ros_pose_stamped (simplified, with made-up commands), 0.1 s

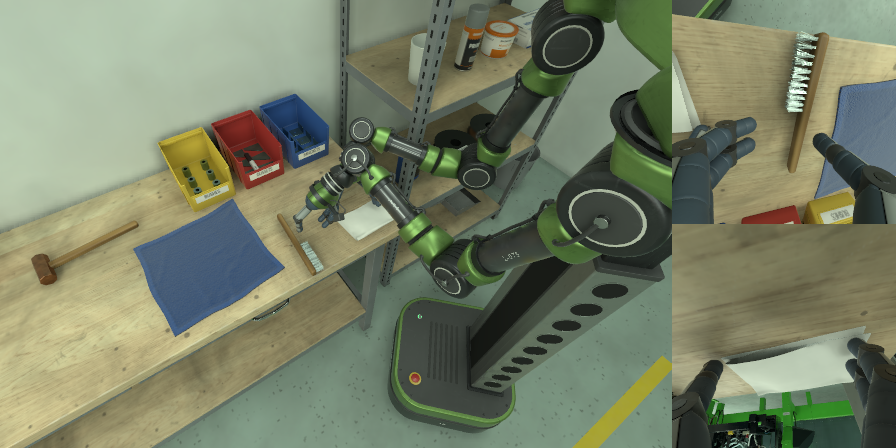R 465 -133 919, -32 39 -87, -79 -61 1, 126, tips 0 -72 146, 12 71 147, -12 71 147. L 568 1 984, 27 8 -96, 69 67 26, 58, tips 0 38 146, 12 -36 147, -12 -37 147. Camera 373 596 1781, 13 -60 -79, -98 -21 0
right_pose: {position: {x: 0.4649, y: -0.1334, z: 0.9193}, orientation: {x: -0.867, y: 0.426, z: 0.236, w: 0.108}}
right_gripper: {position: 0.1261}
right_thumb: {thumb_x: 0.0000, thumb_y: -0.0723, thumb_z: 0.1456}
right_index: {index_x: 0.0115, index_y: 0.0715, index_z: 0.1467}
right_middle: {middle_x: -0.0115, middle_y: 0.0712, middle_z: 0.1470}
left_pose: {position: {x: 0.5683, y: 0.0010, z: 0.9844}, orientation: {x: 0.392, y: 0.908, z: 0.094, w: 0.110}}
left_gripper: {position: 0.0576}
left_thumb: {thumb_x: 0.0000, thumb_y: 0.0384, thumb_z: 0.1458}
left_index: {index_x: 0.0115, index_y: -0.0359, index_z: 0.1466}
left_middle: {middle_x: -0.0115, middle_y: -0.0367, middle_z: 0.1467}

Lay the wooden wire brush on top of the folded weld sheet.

right_pose: {position: {x: 0.4642, y: -0.1332, z: 0.9166}, orientation: {x: -0.868, y: 0.424, z: 0.235, w: 0.114}}
right_gripper: {position: 0.1251}
right_thumb: {thumb_x: 0.0000, thumb_y: -0.0722, thumb_z: 0.1456}
right_index: {index_x: 0.0115, index_y: 0.0688, index_z: 0.1480}
right_middle: {middle_x: -0.0115, middle_y: 0.0711, middle_z: 0.1470}
left_pose: {position: {x: 0.6155, y: 0.0173, z: 0.9830}, orientation: {x: 0.400, y: 0.902, z: 0.147, w: 0.071}}
left_gripper: {position: 0.0525}
left_thumb: {thumb_x: 0.0000, thumb_y: 0.0329, thumb_z: 0.1448}
left_index: {index_x: 0.0115, index_y: -0.0314, index_z: 0.1461}
left_middle: {middle_x: -0.0115, middle_y: -0.0322, middle_z: 0.1462}
